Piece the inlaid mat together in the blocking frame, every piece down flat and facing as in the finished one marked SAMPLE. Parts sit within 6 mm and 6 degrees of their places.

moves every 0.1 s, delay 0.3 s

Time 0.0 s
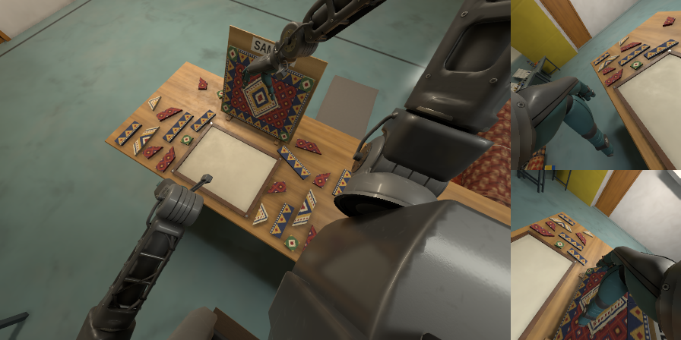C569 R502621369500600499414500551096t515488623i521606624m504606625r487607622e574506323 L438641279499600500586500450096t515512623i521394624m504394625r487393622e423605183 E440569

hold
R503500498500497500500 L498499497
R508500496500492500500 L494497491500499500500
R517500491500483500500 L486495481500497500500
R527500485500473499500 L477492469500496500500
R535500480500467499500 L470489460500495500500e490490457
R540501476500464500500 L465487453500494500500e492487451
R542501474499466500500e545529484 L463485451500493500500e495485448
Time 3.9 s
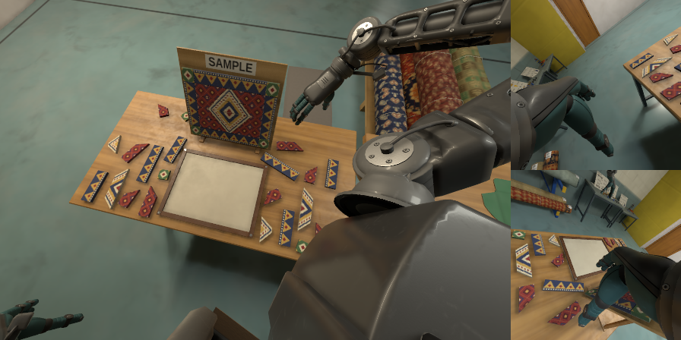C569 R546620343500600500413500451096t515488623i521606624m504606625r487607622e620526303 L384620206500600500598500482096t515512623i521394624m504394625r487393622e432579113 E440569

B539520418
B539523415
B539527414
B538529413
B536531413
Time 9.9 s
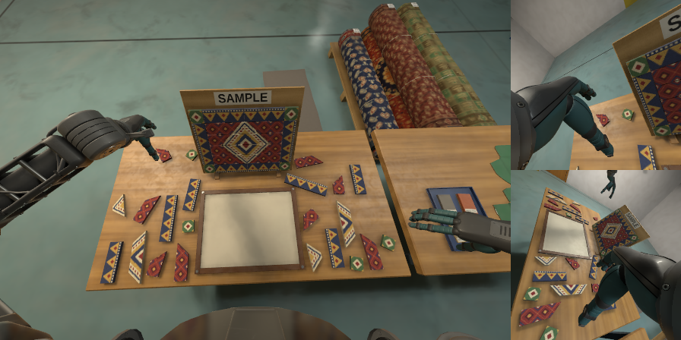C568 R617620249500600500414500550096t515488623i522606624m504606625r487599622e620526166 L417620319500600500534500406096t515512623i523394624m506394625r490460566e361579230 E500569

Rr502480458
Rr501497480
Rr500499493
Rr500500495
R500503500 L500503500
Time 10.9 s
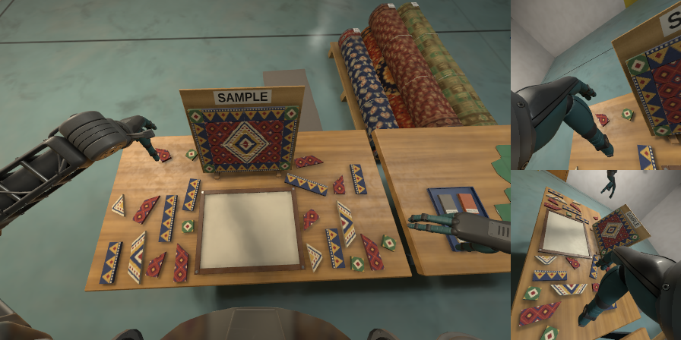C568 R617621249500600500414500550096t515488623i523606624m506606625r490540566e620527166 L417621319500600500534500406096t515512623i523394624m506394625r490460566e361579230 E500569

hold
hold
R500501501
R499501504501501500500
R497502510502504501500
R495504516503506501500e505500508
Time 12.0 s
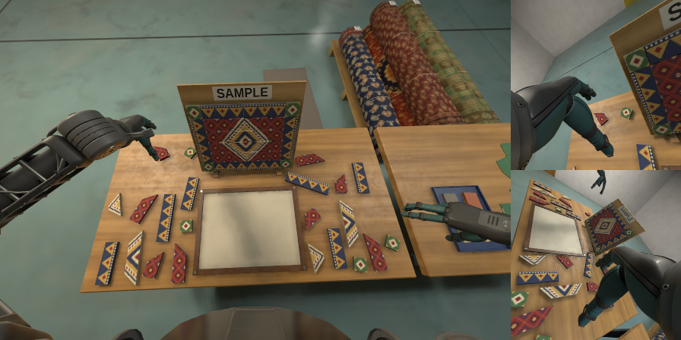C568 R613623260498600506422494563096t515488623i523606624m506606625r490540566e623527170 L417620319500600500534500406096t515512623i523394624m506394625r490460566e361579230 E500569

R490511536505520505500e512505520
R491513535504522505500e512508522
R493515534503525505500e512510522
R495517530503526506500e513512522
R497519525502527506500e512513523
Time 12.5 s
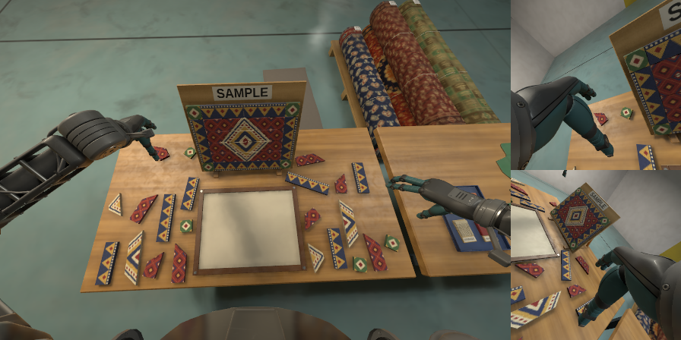C568 R609628277493599514446484583096t515488623i523606624m506606625r490540566e629529181 L417620319500600500534500406096t515512623i523394624m506394625r490460566e361579230 E500569

R499522519500528505500e512515521
R500523515499529505500e511517520
R503525507496529504500
R503526501495527503500
R504525496495526501500
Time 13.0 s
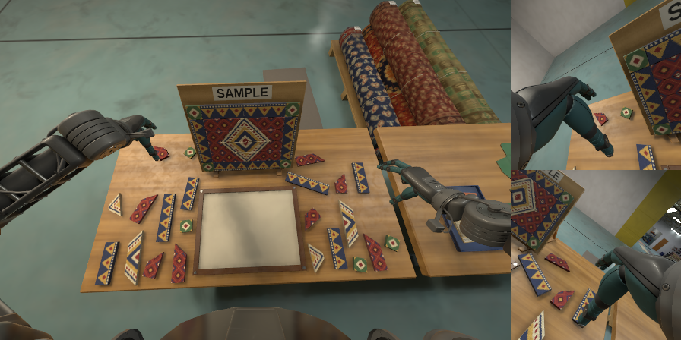C568 R608640290492598518500482598096t515488623i523606624m506606625r490540566e636536193 L417620319500600500534500406096t515512623i523394624m506394625r490460566e361579230 E500569

R504524491494525501500e507518515
R503522487494523500500e506515514
R503521485494520499500e505515512
R502518484494517499500e504515509
R502515484494515499500e503513507
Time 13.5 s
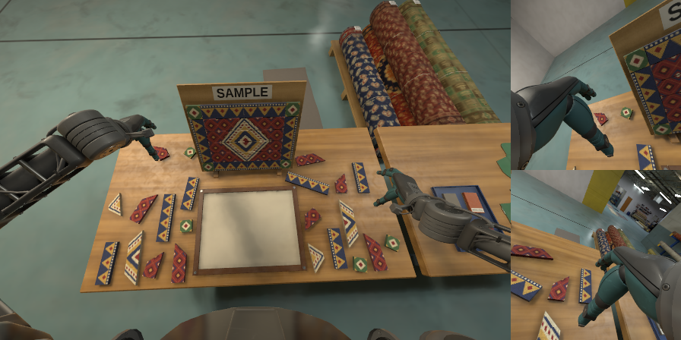C568 R610652286495599511540492591096t515488623i523606624m506606625r490540566e640545201 L417620319500600500534500406096t515512623i523394624m506394625r490460566e361579230 E500569

R501512485494512499500e502510507
R501509488496509499500
R501505492497506499500
R500503496
hold
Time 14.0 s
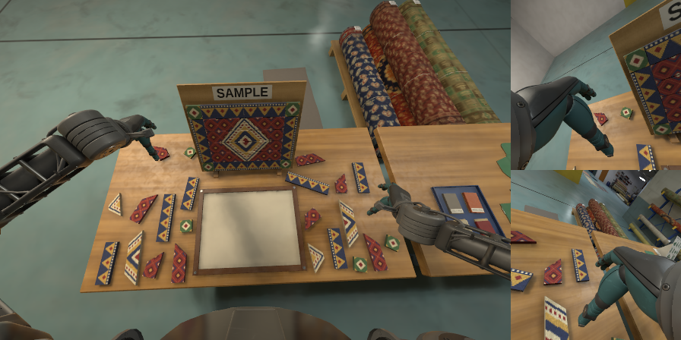C568 R611659278499600502562500579096t515488623i523606624m506606625r490540566e641551205 L417620319500600500534500406096t515512623i523394624m506394625r490460566e361579230 E500569

hold
R502502497500503500500t500503501i500496501m500496500 L501504496t500497501i500504501m500504500
R505504494500507500500t500512501i500485501m500488500 L501511490500501500500t500488501i500515501m500512500
R509508489500513500500m500488500 L503521479500502500500m500512500
R513511484500518500500t500512500i501489500m500488500 L504530471500503500500t500488500i501511500m500512500
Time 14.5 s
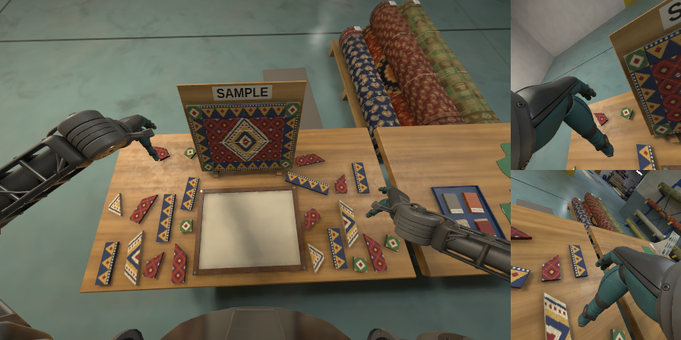C568 R611660276499600500565501576096t515488623i523604625m506605625r490540566e641552205 L417621319500600500534500406096t515512623i523396625m506395625r490460566e361579230 E500569

R516514479500522500500t500511500i501490500m500488500 L505538464500504500500t500489500i501510500m500512500
R519516477500525500500t500507500i500495500m500489500 L506542460500504500500t500493500i500505500m500511500
R520516477500526500500t500506500i500496500m500495500 L507543458500504500500t500494500i500504500m500505500
R519516477500527499500t500505500i500498500m500497500 L507543459500504500500t500495500i500502500m500503500
R519517476500527499500i500497500 L506543459500505499500i500503500
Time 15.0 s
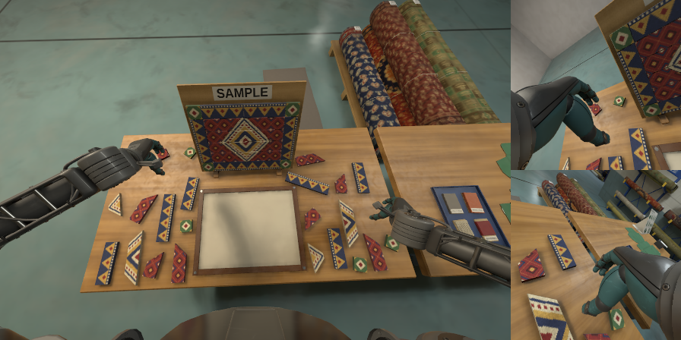C568 R618667267499600500587501550063t515507624i524584626m506585625r490540566e642556206 L419637303500600500529500404063t515493624i524416626m506415625r490460566e358577219 E500569

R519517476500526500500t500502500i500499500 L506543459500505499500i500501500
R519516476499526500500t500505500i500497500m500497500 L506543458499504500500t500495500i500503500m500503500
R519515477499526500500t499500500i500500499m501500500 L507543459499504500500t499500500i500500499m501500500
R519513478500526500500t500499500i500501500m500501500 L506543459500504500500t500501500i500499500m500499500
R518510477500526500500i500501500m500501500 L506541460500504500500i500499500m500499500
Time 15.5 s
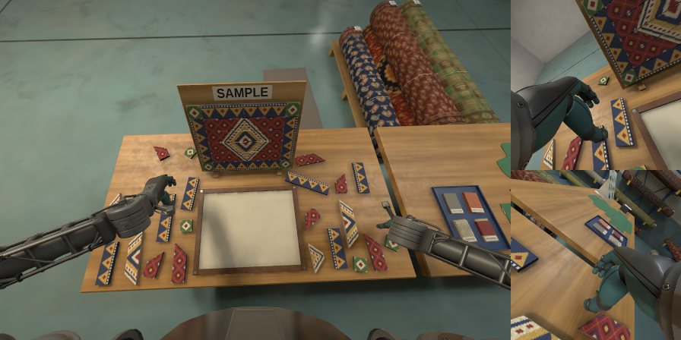C569 R628675255499600500600501503054t515512624i524582626m506582625r490540566e643561206 L423660281500600500521500402054t515487624i524418626m506418625r490460566e356575212 E500569

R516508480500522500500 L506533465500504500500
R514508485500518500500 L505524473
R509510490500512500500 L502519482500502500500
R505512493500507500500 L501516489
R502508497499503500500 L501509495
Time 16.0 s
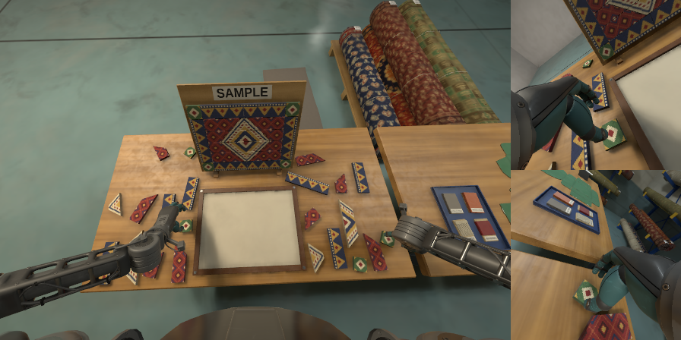C568 R638681244500600500591500459055t515512624i524582625m506582625r490540566e643562206 L426680261500600500514500401055t515488624i524418625m506418625r490460566e357581210 E500569

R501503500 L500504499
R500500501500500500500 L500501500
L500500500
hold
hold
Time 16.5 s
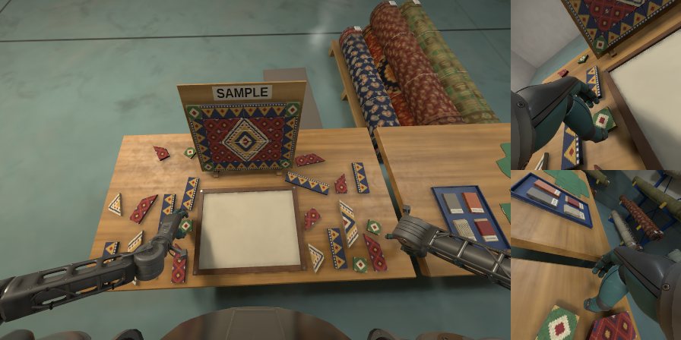C568 R638684243500600500590500456055t515512624i524582625m506582625r490540566e643564207 L426683259500600500513500401055t515488624i524418625m506418625r490460566e358584210 E500569

R483496516500499500500 L500506499
R467493531500498500500 L500512497500501500500
R460499536499497501500 L500514498
R466506530 L499512499
R480506517500499500500 L500509499
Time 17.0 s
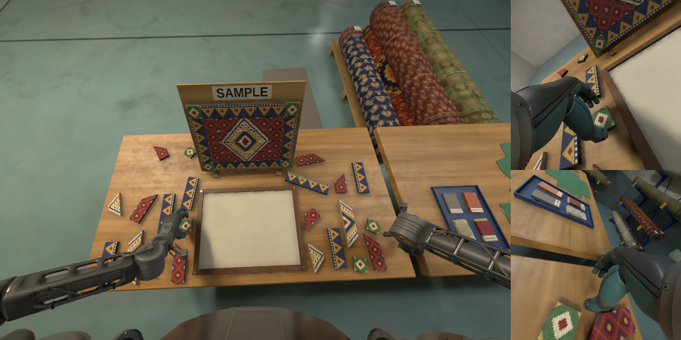C569 R632682249500600500590500457055t515512624i524582625m506582625r490540566e643569208 L426686258500600500512500401055t515488624i524418625m506418625r490460566e358585210 E500569

R493503507 L500506500
L501504500
hold
hold
hold
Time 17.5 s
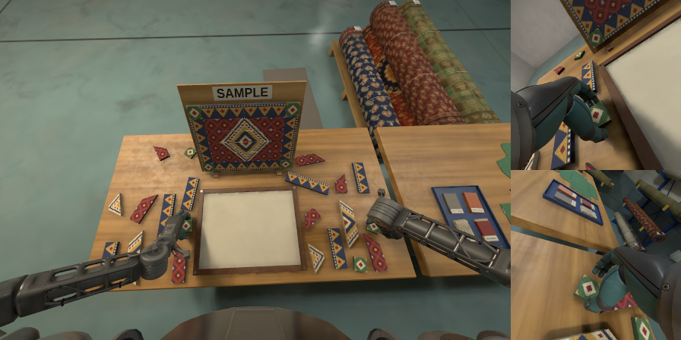C568 R622684257499600499591500459055t515511624i524582625m506582625r490540566e642580211 L426690258500600500512500401055t515488624i524418625m506418625r490460566e359588211 E500569

Lm500499500
L500501500t500495500i500505500m500505500
L500500500
L500499500t500495500i500505500
L500498500t500495500i500505500m500505500
Lt500498500i500501500m500501500
Lt500492499i499503499m500503499r500500498
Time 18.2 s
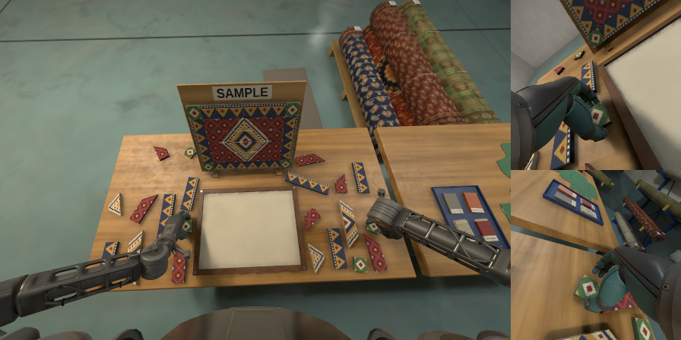C568 R622684257499600499591501459055t515511624i524582625m506582625r490540566e642580211 L426690258500600500512500401048t515485624i524423625m506422625r490460566e359588211 E500569

Lt501486498i499505499m500505499r500500497
Lt501485497i499506499m500506498r500500497
L500499500t501485497i500508499m500508498r500500497
L500490500t501486498r500500497
L500481501r500500497
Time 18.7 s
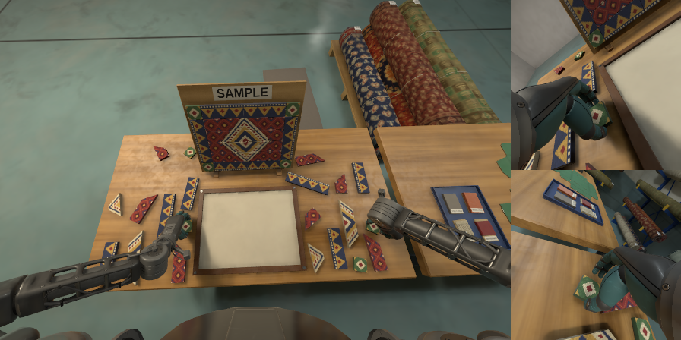C568 R622684257499600499591501459055t515511624i524582625m506582625r490540566e642580211 L426689258500600500512500401045t515483624i523423625m506423625r490460563e358588211 E500569

L500478502500501500500r500499497
L501480502500503500500
L504484504500505500500t501485498r500499497
L506490507499508500500
L507495509499511500500
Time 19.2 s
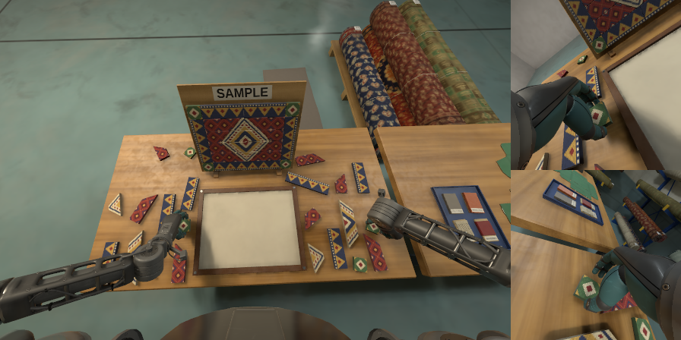C568 R622684257499600499591501459055t515511624i524582625m506582625r490540566e642580211 L426680259500600500509500400045t515484624i524424625m506424625r490459558e357582209 E500569

L506498510499514500500r500499499
L507500510499516500500
L507500510498517500500
L508500509498518500500
L507500510499520500500
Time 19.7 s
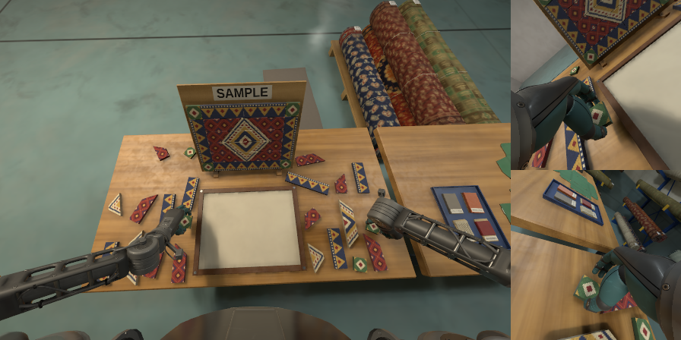C569 R622684257499600499591501459055t515511624i524582625m506582625r490540566e642580211 L430678263499600499488498401045t515484624i524424625m506424625r490457556e357579210 E500569

L508500510499522500500
L508500509499524500500
L507500509499525501500
L507500510499526501500
L508500510499528501500
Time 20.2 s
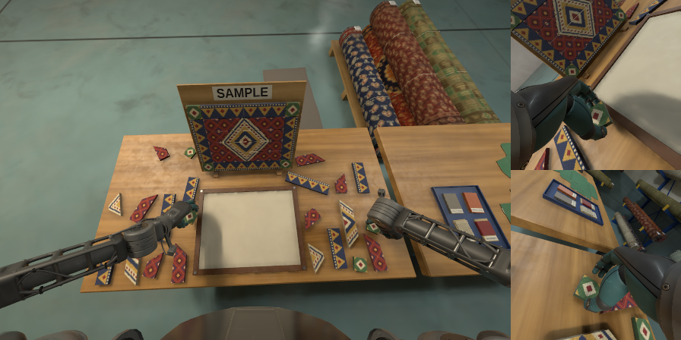C568 R622684257499600499591501459055t515511624i524582625m506582625r490540566e642580211 L434678268498600496452495412045t515484624i524424625m506424625r490457556e357579211 E500569

L507500509499529501500e502503515
L507500509499530501500e502504516
L507499509499531501500e504507518
L508500508499533501500
L508500508500535501500
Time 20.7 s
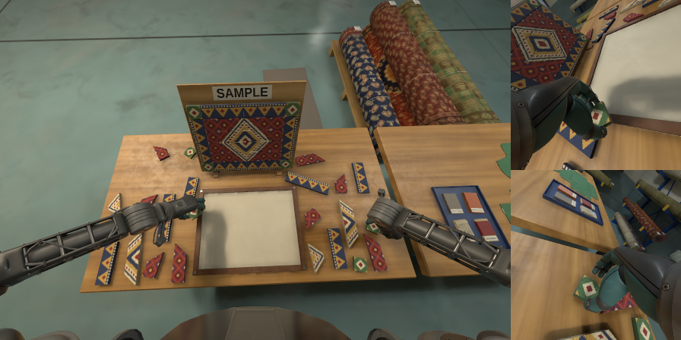C569 R622684257499600499591501459055t515511624i524582625m506582625r490540566e642580211 L437678274493600497413492451045t515484624i524424625m506424625r490457556e358581217 E500569

L508500509500538500500
L508500509500540501500
L508500509500541501500
L508500509500542501500
L507499509500544501500e521513535
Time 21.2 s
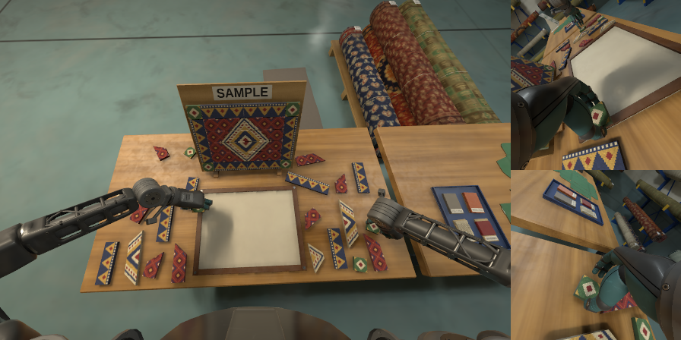C568 R622684257499600499591500459055t515511624i524582625m506582625r490540566e642580211 L441678278491600501401491508045t515484624i524424625m506424625r490457556e363588230 E500569

L507500508501546502500e523510536
L507501509502547501500e526509536
L507502509501548501500e527508534
L506503508501544501500
L505505507501538501500
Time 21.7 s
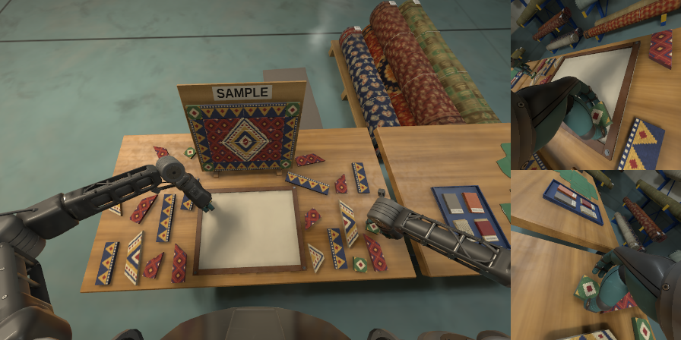C568 R622684257499600499591500459055t515511624i524582625m506582625r490540566e642580211 L445679283493599509438488578045t515484624i524424625m506424625r490457556e374595247 E500569

L503507504501527501500
L502508503501517501500
L500506502501509500500
L500503501
hold
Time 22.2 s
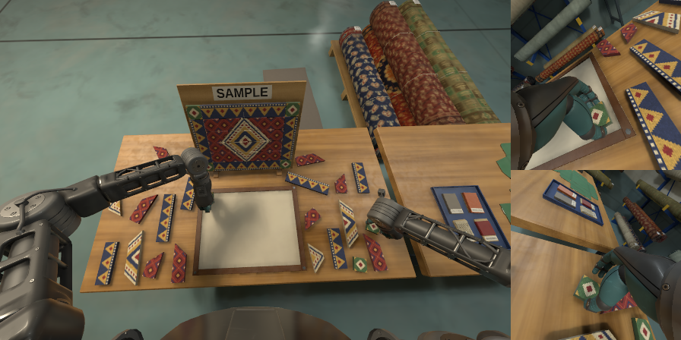C568 R622684257499600499591500459055t515511624i524582625m506582625r490540566e642580211 L447681286499599513493487599045t515484624i524424625m506424625r490457556e384598258 E500569

hold
R501507500 L498503500
R501514500499500500500 L497507500499499500500
R499515500 L497510500
R499512500 L499510500
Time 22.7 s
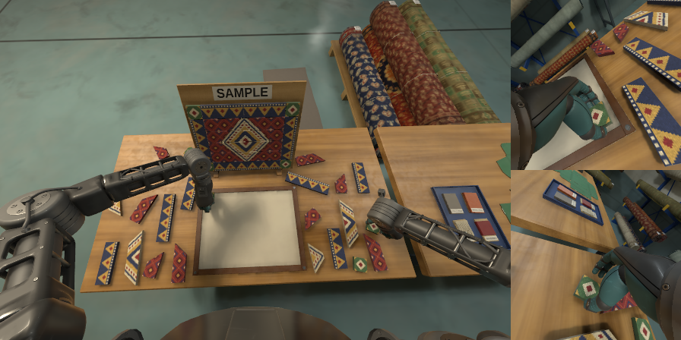C568 R623685257499600499591500459055t515511624i524582625m506582625r490540566e641581211 L447682286499599514496486599045t515484624i524424625m506424625r490457556e384598258 E500569

R500509500 L500508501
R501506500 L499506501
R500505500
R499506500i500501500 L498502501
Rt501502500m500501500
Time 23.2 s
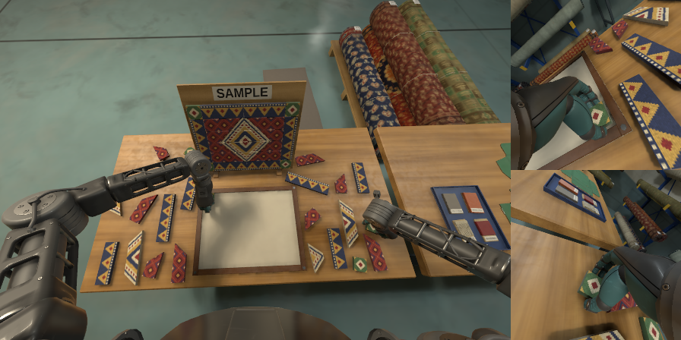C568 R623690257499600498591500459056t514510624i524581625m506581625r490540566e640585212 L446687287499599513495487599045t515484624i524424625m506424625r490457556e385600258 E500569

hold
Rm501502501
Rt502502501i501501501
hold
hold
Rt502502500i501502500 L498499500
Rt503502500
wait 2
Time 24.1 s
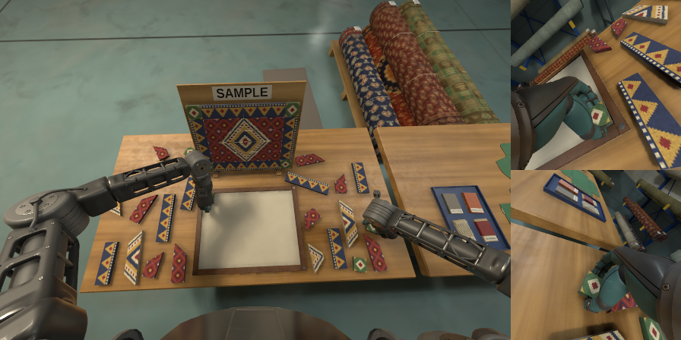C568 R623690257499600499591500459056t514511625i523581626m507582625r490540566e640585212 L446687287499599513496487599045t515484624i524424625m506424625r490457556e385600258 E500569

R500502500t501506500i500495500m500495500 Lt501492499i499504499m500504499
R500499500t501505500 Lt499500500i500500501m500501500
R500498501t500505500 Lt500502500i500498500m500498500
Rt500504500i500495500m500495500 L499499500t500504500i500496500m500496500
Rt500503500i500498500m500499500 L500493500t500504500i500496500m500495500
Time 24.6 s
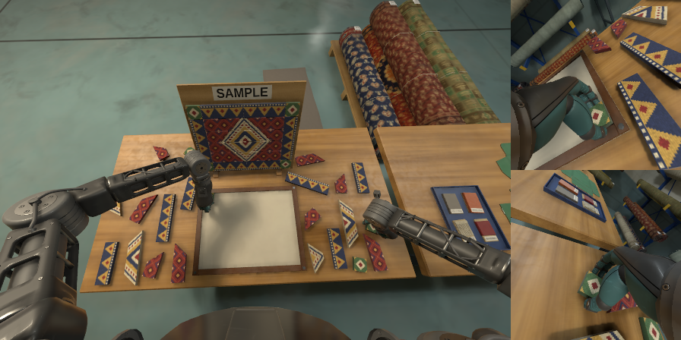C568 R623690257499600498591500459049t515514624i524578626m507579625r490540566e641584212 L446687287499599513496487599046t515485624i524424625m506424625r490457556e385600258 E500569

Rt501509499i500496499m500497499r500500498 L500487500r500500501
Rt501515498i499495499m499495498r500500497 L498483499500498500500t500501500i500498500r500501505
R500499501i499494499m499494498r500500497 L494483498500495500500r500503506
R500490501501500500500t501515497i499492499m500492498r500500497 L490486496499490500500r500502507e486489491
R500481501501499500500m500492499r500500497 L486491494498485500500r500501505
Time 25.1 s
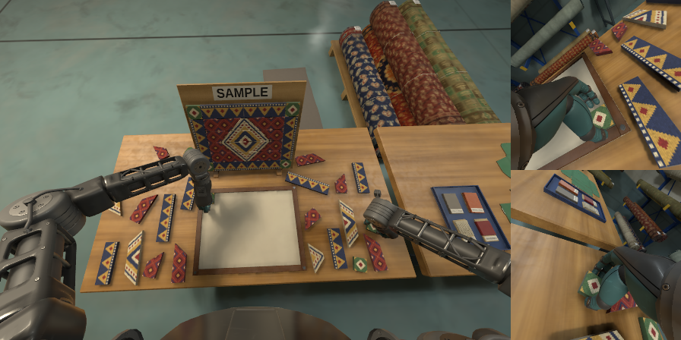C568 R623690257499600498591500459045t515516624i524577625m506577625r490540564e641584212 L445683287499599513494487599056t515489624i524419626m506418625r490458558e383598257 E500569

R496478502500495500500r500500497 L483496492498482500500
R491480503500489500500r500501497 L480499491498480499500r500500502
R481485506500479501500 L478500491498479499500
R473490509500469501500r500501497 L478500491499478499500
R466496512500461501500 L479500491499479499500
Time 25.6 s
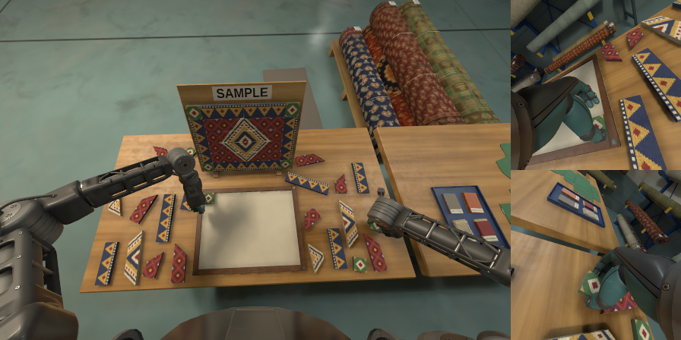C568 R621681258499600499594501466045t515517624i523576625m506576625r490541559e642578211 L438678283496599510468490594056t515489624i524418625m506418625r490460565e375594249 E500569

R462499513500457501500 L479500491498479499500
R460500514500456502500t500515498r500501499 L479500491498479499500
R460500514500455502500 L479500491499479499500
R461501514499455502500 L479500491499479499500
R461501514499455502500 L479501491499479499500
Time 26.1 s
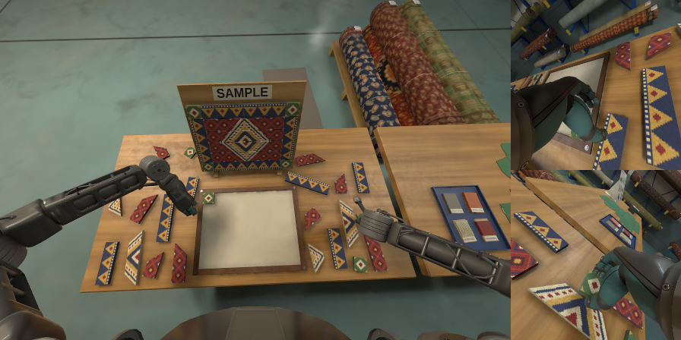C568 R604678265497600498594503534045t515517624i523576625m506576625r490542556e642579210 L426678278495600505434493575056t515489624i524418625m506418625r490460566e365589236 E500569

R461500514499455501500 L479500492499479498500
R461500514499455501500 L479500491499479498500
R461500514499455501500 L479500491499479498500
R461500515499455501500 L479501491499479499500
R461500514499455501500 L479501491500479499500
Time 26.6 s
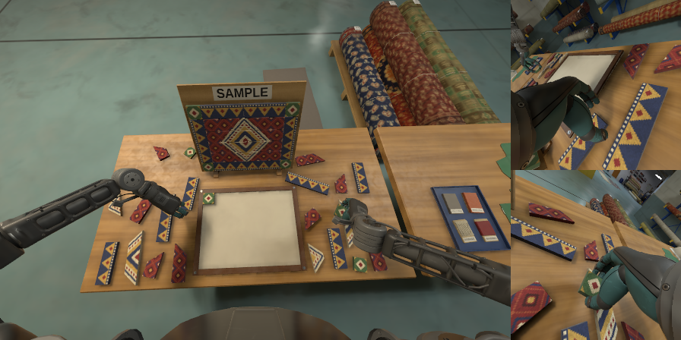C569 R581678272499600494530507595045t515516624i523576625m506576625r490543556e641581210 L414678273496600501409496540056t515489624i524418625m506418625r490460566e359582222 E500569

R461500515498455501500 L479503491500479498500
R461500514498456501500e494516517 L482505492500482498500
R462500515499457500500e492517523 L486507494500486499500
R463499515499458500500 L491509496500491499500
R463500514499458500500 L493510498500494500500
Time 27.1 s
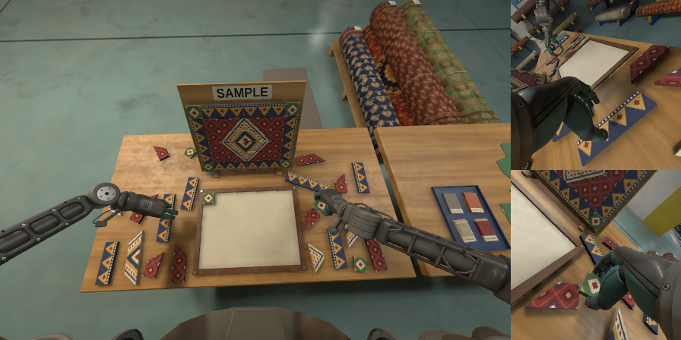C569 R560678279504600492451509587045t515516624i523576625m506576625r490543556e640588215 L404680268499600500400499505056t515489624i524418625m506418625r490460566e356574211 E500569

R461500514499456499500 L497508499500497500500
R461501514500455498500
R465503512500460499500 L500501500
R471505509500467499500
R480507506500477499500
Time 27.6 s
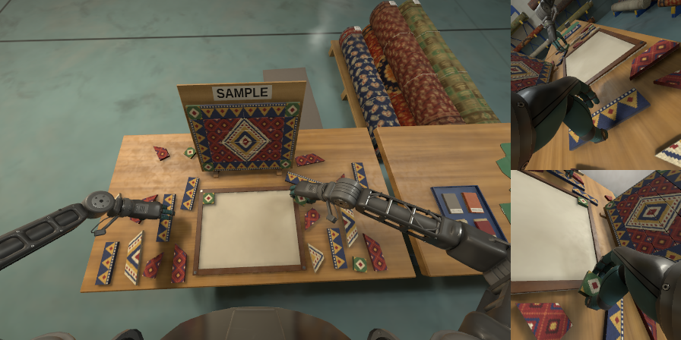C568 R540679287510599497404511526045t515516624i523576625m506576625r490543556e631599233 L402683267499600500400499498056t515489624i524418625m506418625r490460566e356574210 E500569

R488508504500486500500
R495506502500493500500
hold
R500501500
hold
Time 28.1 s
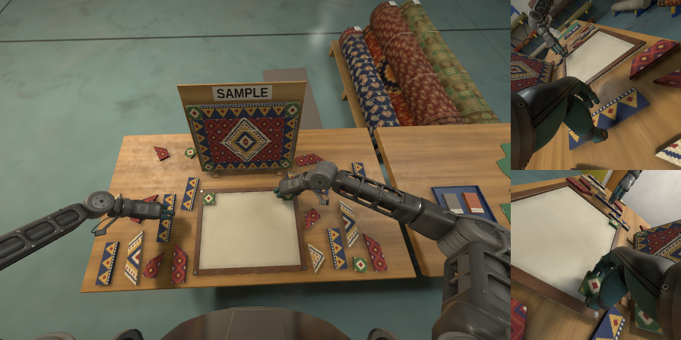C568 R532682289511599501401511496045t515516624i523576625m506576625r490543556e622605244 L402683267499600500400499498056t515489624i524418625m506418625r490460566e356574210 E500569

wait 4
L501500500
hold
hold
hold
R500503500501499500500 L501507500
